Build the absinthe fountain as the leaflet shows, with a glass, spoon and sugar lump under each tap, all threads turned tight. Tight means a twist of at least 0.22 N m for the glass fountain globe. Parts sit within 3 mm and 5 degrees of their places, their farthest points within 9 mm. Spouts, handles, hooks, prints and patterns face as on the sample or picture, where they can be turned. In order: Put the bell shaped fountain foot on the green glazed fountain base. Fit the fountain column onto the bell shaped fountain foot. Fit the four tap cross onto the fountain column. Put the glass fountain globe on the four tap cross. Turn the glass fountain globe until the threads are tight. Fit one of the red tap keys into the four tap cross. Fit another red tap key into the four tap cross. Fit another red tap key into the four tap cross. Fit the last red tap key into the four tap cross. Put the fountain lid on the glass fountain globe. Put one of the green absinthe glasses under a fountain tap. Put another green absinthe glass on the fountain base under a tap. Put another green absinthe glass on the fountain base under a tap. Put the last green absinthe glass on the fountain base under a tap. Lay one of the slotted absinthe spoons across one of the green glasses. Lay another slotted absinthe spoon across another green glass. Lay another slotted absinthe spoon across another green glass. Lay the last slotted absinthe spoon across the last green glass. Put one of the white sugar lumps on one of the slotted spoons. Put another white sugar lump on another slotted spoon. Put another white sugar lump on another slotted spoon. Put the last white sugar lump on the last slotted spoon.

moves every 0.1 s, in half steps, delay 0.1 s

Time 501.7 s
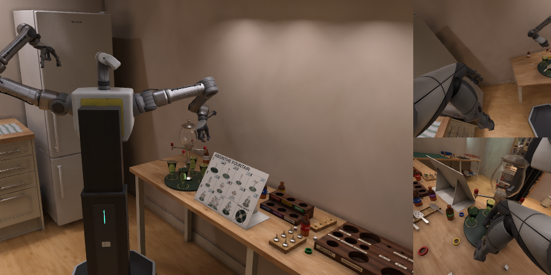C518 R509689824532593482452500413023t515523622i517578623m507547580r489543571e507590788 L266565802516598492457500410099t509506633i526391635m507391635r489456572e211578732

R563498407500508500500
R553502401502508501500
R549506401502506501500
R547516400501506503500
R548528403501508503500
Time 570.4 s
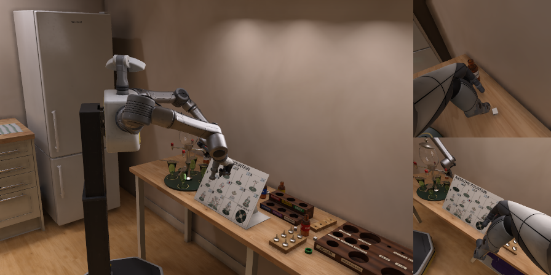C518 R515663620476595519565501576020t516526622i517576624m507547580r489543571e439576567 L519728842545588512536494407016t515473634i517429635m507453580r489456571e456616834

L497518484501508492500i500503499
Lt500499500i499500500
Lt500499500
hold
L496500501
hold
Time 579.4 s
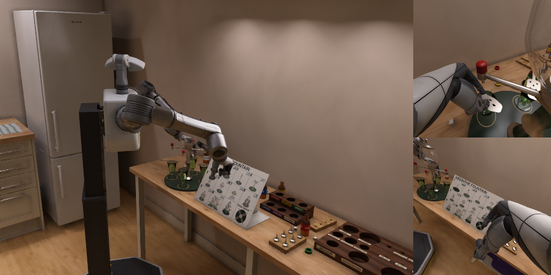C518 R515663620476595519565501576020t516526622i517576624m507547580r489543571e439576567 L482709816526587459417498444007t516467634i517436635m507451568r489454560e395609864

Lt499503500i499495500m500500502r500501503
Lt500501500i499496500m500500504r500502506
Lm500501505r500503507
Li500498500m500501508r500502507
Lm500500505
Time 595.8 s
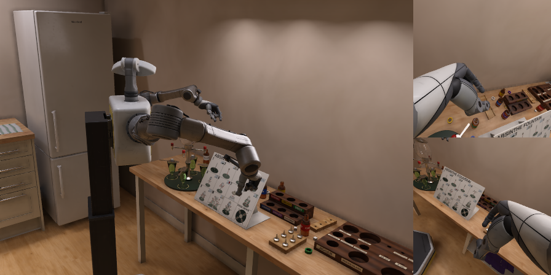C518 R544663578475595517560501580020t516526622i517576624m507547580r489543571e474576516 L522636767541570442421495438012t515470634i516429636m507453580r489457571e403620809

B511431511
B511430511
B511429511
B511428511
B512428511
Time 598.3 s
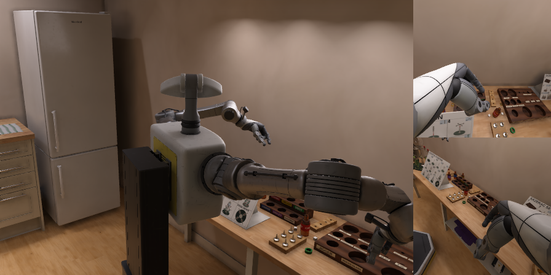C518 R626663481473595514547501588020t516526622i517576624m507547580r489543571e562576413 L576635666549570449431495427012t515470634i516429636m507453580r489457571e450620693

hold
hold
hold
L508510492500498500500t500501500i500499500
L521524487500496500500
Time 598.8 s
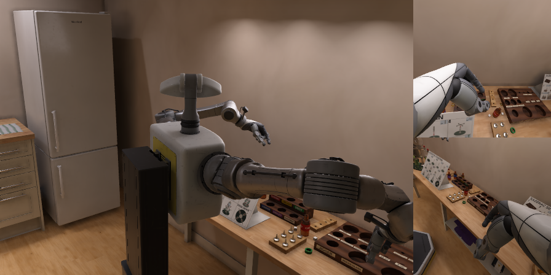C518 R626663482473595513547501588020t516526622i517576624m507547580r489543571e562576414 L576636666549570449431495427012t515470634i516429636m507453580r489457571e450620694

L535544479502494502500
L549558472502492502500
L560568464502492502500
L564572463502490502500
L564574463502488502500
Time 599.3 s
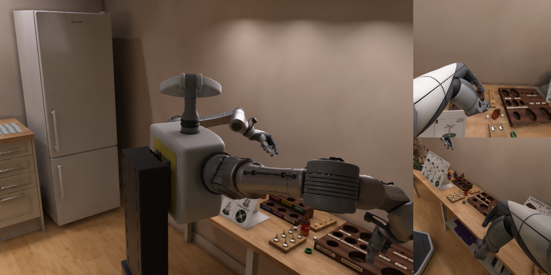C518 R626663482473595513547501588020t516526622i517576624m507547580r489543571e562576414 L589651659551572452436494423014t515471634i516428636m507453580r489457571e468634692

L562576463502488502500
L557580466504488502500
L553586470504486504500
L545594476502482504500e558572456
L537598480502478504500e548574452
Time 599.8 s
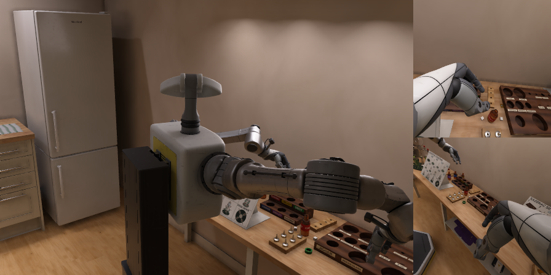C518 R626663482473595513547501588020t516526622i517576624m507547580r489543571e562576414 L606673651554574460446494416014t515471634i516428636m507453580r489457571e487651684

L527602485502476504500e536570449
L516602491502476504500
L506598496502476504500
L500592498502476504500e529510483
L496588498502476504500e561432525
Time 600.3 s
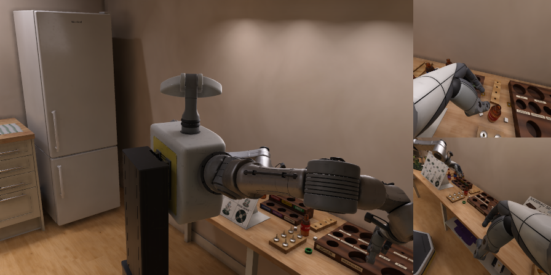C518 R626663482473595513547501588020t516526622i517576624m507547580r489543571e562575414 L612698648558576471462493408014t515471634i516428636m507453580r489457571e492664674

L494588506502476504500e589390532
L491588514502474506500e594408508
L489588514502474506500e585448483
L490582508502476506500e567484469
L492560504500482504500e547502470
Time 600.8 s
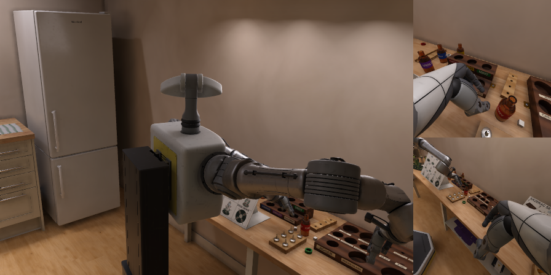C518 R626663482473595513547501588020t516526622i517576624m507547580r489543571e562576414 L612725650561578487487494401014t515471634i516428636m507453580r489457571e515646674

L494536502500490504500e529506477
L494518500
L496504500500498502500
hold
hold
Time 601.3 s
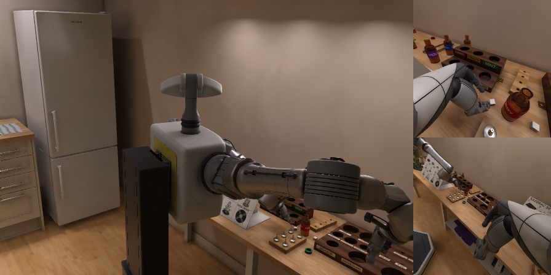C518 R626663482473595513547501588020t516526622i517576624m507547580r489543571e562575414 L611732650560580491494493400014t515471634i516428636m507453580r489457571e519647672

L500500500
L506510498
L514522497e519510481
L520530495e529510473
L522532495e529512469
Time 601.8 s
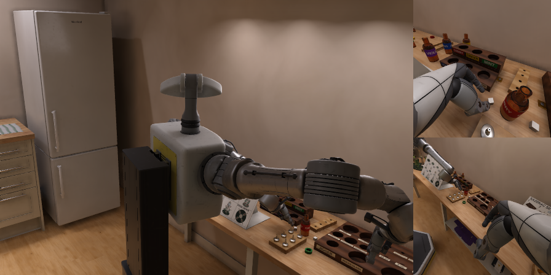C518 R626663482473595513547501588020t516526622i517576624m507547580r489543571e562576414 L613735650560580491494493400014t515471634i516428636m507453580r489457571e520648670

L518526497e523512473
L512516498e515508481
L504506500e508504488
hold
hold
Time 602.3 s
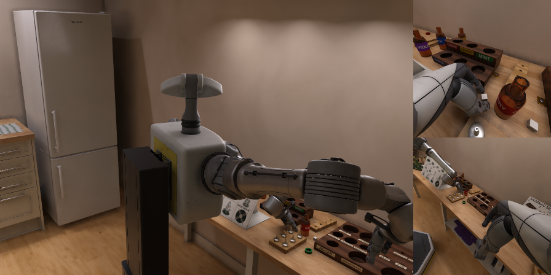C518 R626663482473595513547501588020t516526622i517576624m507547580r489543571e562575414 L618741649560580491494493400014t515471634i516428636m507453580r489457571e525650664

Lt500498500i500503500
Lt501495500i500507500
hold
Lt501496500i501507499
Lt501496500i501507499
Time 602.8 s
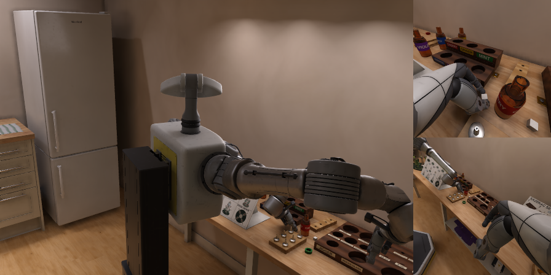C518 R626663482473595513547501588020t516526622i517576624m507547580r489543571e562575414 L618741649560580491494493400006t516466634i517435636m507453580r489457571e525651664

Li501506500
Lt500497499i500503499
Lt501493497i501506497m500500498r500500498
L498500500t501488496i502510495m500500496r500500497
Lt501489497r500500497
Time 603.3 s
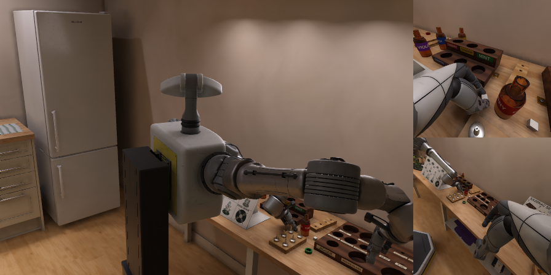C518 R626663482473595513547501588020t516526622i517576624m507547580r489543571e562575414 L618741649560580491494493400003t516465634i517438635m507453579r489457570e525650664

Lt501490497m500500497r500500497
Lt501490497i501510497m500500497r500500497
Lt501490497m500500497r500500497
hold
Lt501490498m500500497r500499497
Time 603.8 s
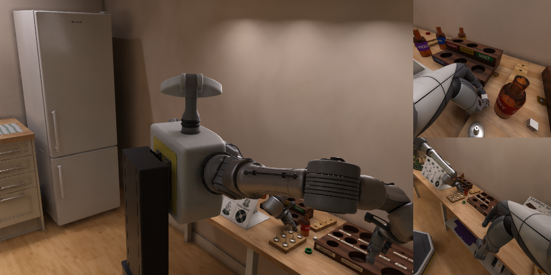C518 R626663482473595513547501588020t516526622i517576624m507547580r489543571e562575414 L618741649560580491494493400003t516464634i517438635m507452574r489457565e525651664

L498496502t501490498m500500497r500499497
L498482502t501490497m500500497e510480504
L496464500t501490497m500500497r500499498e516460511
L488444496e509452520
L480430491500502500500t501490497m500499498r500499499
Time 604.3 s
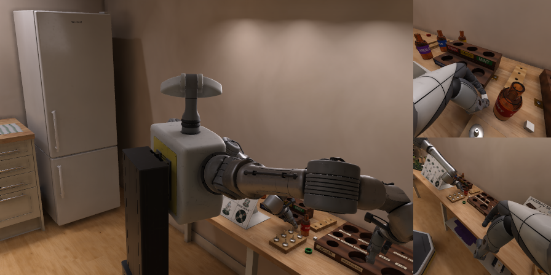C518 R626663482473595513547501588020t516526622i517576624m507547580r489543571e562576414 L617736649560580491494494400003t516464634i517438635m507452570r489455561e527646665

L471416487
L465404485
L461398482500502500500
L461398482
L463398482
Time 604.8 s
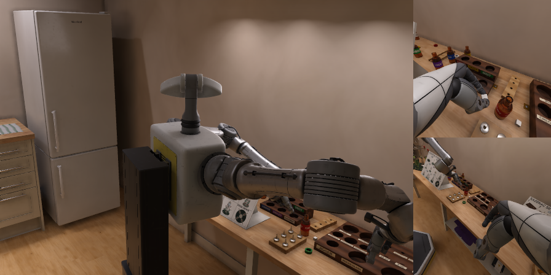C518 R626663482473595513547501588020t516526622i517576624m507547580r489543571e562576414 L609712645560579490492494400004t516464634i517438635m507451568r489454561e523631675

L461400484
L454404490
L446406496498496500500
L434420509498490500500
L421438525500484500500
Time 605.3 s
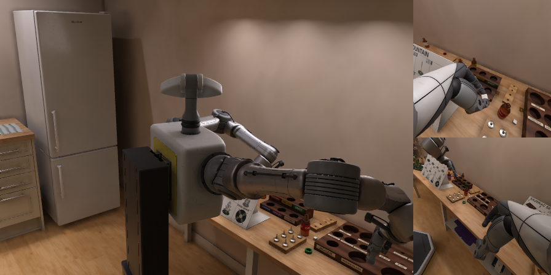C518 R626663482473595514547501588020t516526622i517576624m507547580r489543571e562576414 L594684643560579492496493400004t516464634i517438635m507451568r489454561e515612684

L414462540500478500500
L412484552500474500500
L411502560500470500500
L413516562500468502500e447502520
L417524563500470502500e447502518
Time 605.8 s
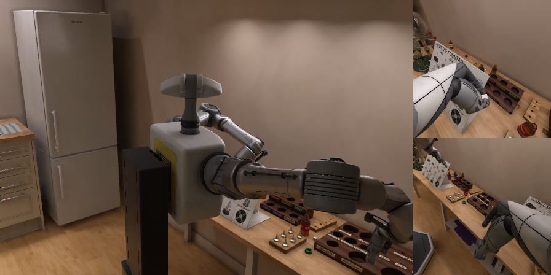C518 R626663482473595513547501588020t516526622i517576624m507547580r489543571e562576414 L571681657560579507520493402004t516464634i517438635m507451568r489454561e500609691

L417526565500470500500e441504518
L417526565500468500500e441506516
L417522565500468500500
L417522565500470500500
L417524565500470500500
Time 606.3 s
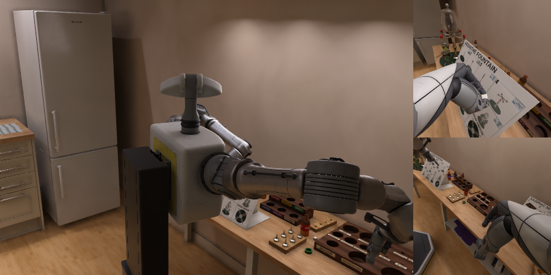C518 R626663482473595513547501588020t516526622i517576624m507547580r489543571e562576414 L549688675556579523546493412004t516464634i517438635m507451568r489454561e482609695

L417524565500470502500
L419522563500472502500
L419520565500474500500
L419520565502478500500
L417518565502482500500
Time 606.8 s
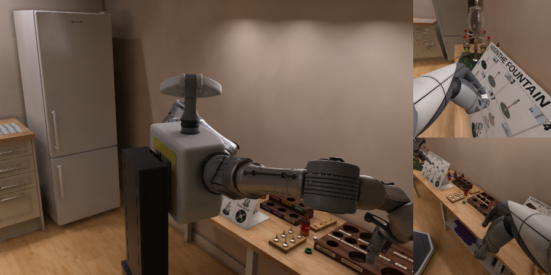C518 R626663482473595513547501588020t516526622i517576624m507547580r489543571e562576414 L530694692550579535566493425004t516464634i517438635m507451568r489454561e467608696

L417514565500486500500
L415510567500490500500
L417508567500494500500
L415508569
L415506567500502502500
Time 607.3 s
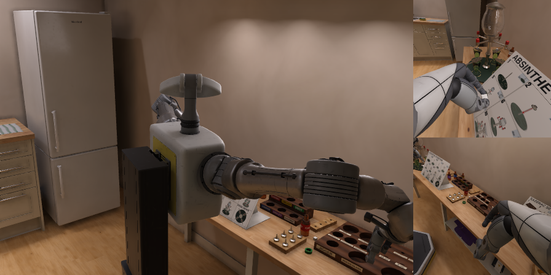C518 R626663482473595513547501588020t516526622i517576624m507547580r489543571e562576414 L507697710546579540573493432004t516464634i517438635m507451568r489454561e448600693

L415504567500504502500
L415504567500504500500
L415502569500504500500
L417502569500504500500t501490497m500500499r500499499
L419504571500504500500
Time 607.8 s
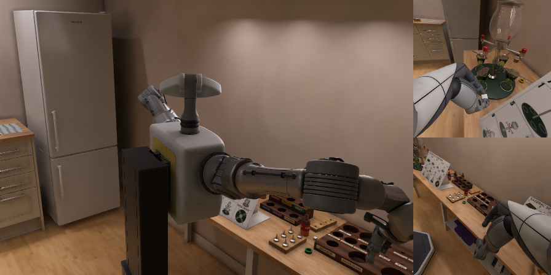C518 R625663482473595513547501588020t516526622i517576624m507547580r489543571e562576414 L484699729547579539570493429004t516464634i517438635m507451568r489454561e433589687

L423506575500506500500t501490497
L433512581500506500500t501490497
L444514586500506502500t501490497
L471518583500508502500t501490497
L493520576500506500500t501490497
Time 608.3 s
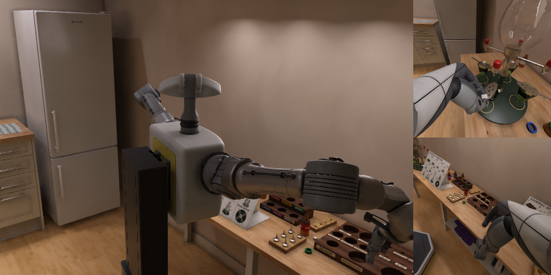C518 R625663482473595513547501588020t516526622i517576624m507547580r489543571e562576414 L467703751549580535566493425004t516464634i517438635m507451568r489453560e428587685

L506518556502504500500t501490497
L511510534502502500500t501490497
L509504514t501490497
Lt501490497
Lt501490497i502509497
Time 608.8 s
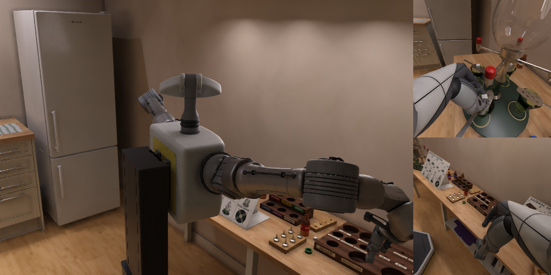C518 R626663482473595513547501588020t516526622i517576624m507547580r489543571e562576414 L468706763550580533563493423004t516464634i517438635m507451568r489453560e432593688

Lt501490497
Lt501490497
hold
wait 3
L498496496
hold
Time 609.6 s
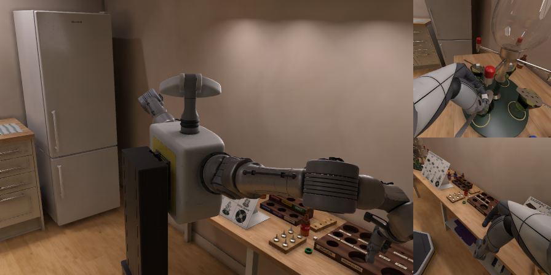C518 R625663482473595513547501588020t516526622i517576624m507547580r489543571e562576414 L468706762550580534563493423004t516464634i518438635m507451567r489453560e432593688

hold
hold
L498506498498500500500
L498512498496500498500
L498512498496500498500e514506507
L498510498e512502504
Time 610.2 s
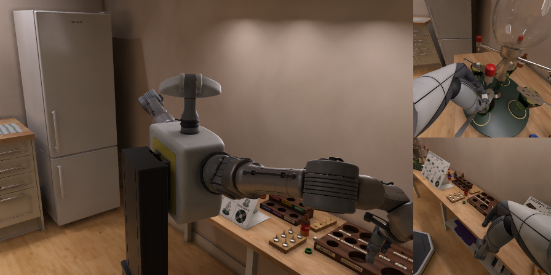C518 R625663482473595513547501588020t516526622i517576624m507547580r489543571e562576414 L468708762551580532563491423004t516464634i518438635m507451567r489453560e434594688

hold
hold
L498498498
hold
hold
Lt501492498i500507498
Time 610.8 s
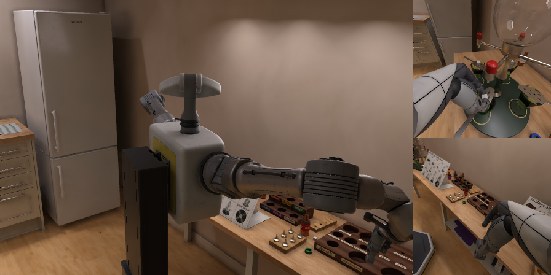C518 R625663482473595513547501588020t516526622i517576624m507547580r489543571e562576414 L468709762551580532563491423004t516464634i518438635m507451567r489453560e434595689

Lt500497499i500502499
Lt500501500i501500500
Li501500500
Lt500501500i500499500
Lt500501500
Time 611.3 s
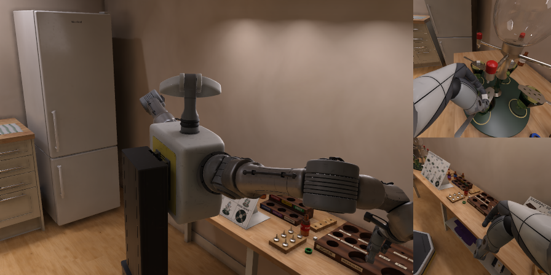C518 R625663482473595513547501588020t516526622i517576624m507547580r489543571e562576414 L468709762551580532563491423006t516466634i518436636m507451567r489453560e434595689

Lt499503500i499497500
Lt499505500i499494500m500501503r500501503
Lt499504500m500501505r500503506
Lt500501500i499496500m500501508r500503507
Lm500500505r500502507
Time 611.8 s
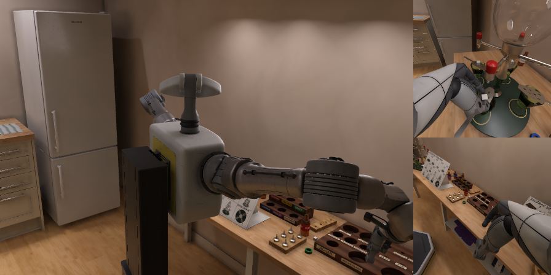C518 R625663482473595513547501588020t516526622i517576624m507547580r489543571e562576414 L468709762551580532563491423013t515470634i517429636m507452573r489456565e434595689

Lm500499504r500500505
Lm500500502
Lm500500502r500500502
Lm500500502
Lm500500502
Rt499498503i499504504 Lm500500502
Rt497488509i498515510
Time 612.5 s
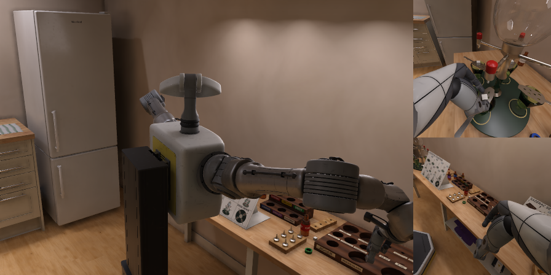C518 R625663482473595513547501588021t515525623i517577625m507547580r489543571e562576414 L468709762551580532563491423013t515470634i516429636m507452579r489457571e434595689

Rt495475511i499527510 Lm499500502
Rt495471507i501528505
Rt496477501i501516501
Ri501508499
hold
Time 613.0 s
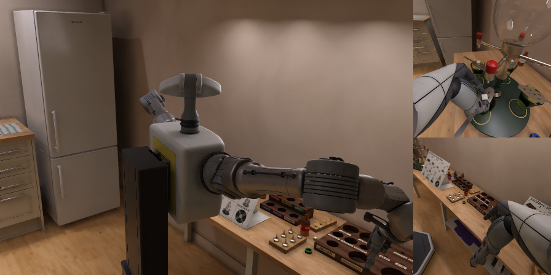C518 R625663482473595513547501588070t509493634i516610635m507547580r489543571e562576414 L468709762551580532563491423013t515470634i517429636m506453580r489457571e434595689

hold
R499502514t501503501i500498501 L490486494
R499506532500500498500t501507501i500495501 L483472487
R498512556498498498500t502510501i500492501 L475458479
R499518576496498496500t502510500i500491500 L471450469500502502500
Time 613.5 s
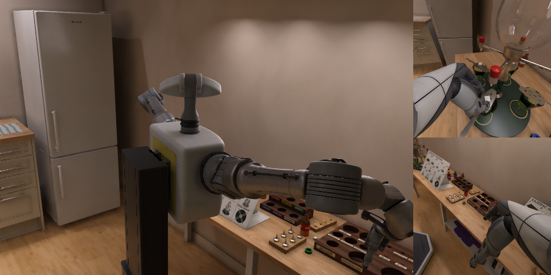C518 R626665489474596512547501588063t510497634i516606636m507547580r489543571e566578415 L465704760551580532563491423013t515470634i517429636m506453580r489457571e431590686

R500522590498498496500t502509500i500490500 L470444453498502504500
R500522598498498494500t502509500i500490500 L475444435496504504500
R498522602498496494500t502509500i500490500 L477442423496506506500
R498522602498496494500t502510500i500490500 L479444419498506508500
R500524602498498494500t502509500i500489500 L481448423498506506500
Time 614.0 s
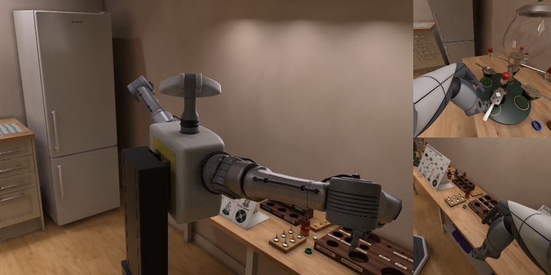C518 R626670513477597509544502590042t512511634i517591635m507547580r489543571e578587419 L459691745548583529561492421013t515470634i517429636m506453580r489457571e422577678

R500524602498498494500t502509500i500489500 L483456433496504504500
R500522604498498494500t502508500i500489500e566556555 L486468451496504504500
R500522602498498494500t501507500i500489500e565556567 L491480470
R500522604496498494500t501507500i499495500e563560571 L497490486
R500524604496498494500t500498500i500498500e559560578
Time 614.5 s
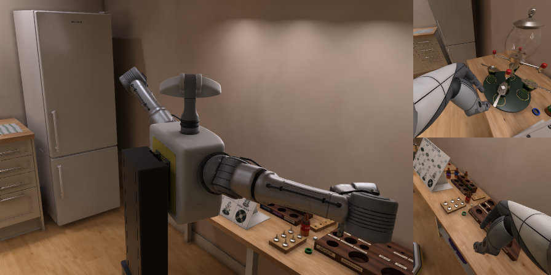C518 R626678544481598505542504591019t514525634i516573636m507547580r489543571e599606437 L456682731545585526559493420013t515470634i517429636m506453580r489457571e415565667

R500524602498498494500t500504499i501493499m500500498r500500499
R500526600498500492500t500501500i500498500m499500500r500500501
R502532598496502492500t501504500r500500501
R504538596496504492500t499500500i500501500m500500501
R506544594496508492500t500505499i500495499m500500499r500500499
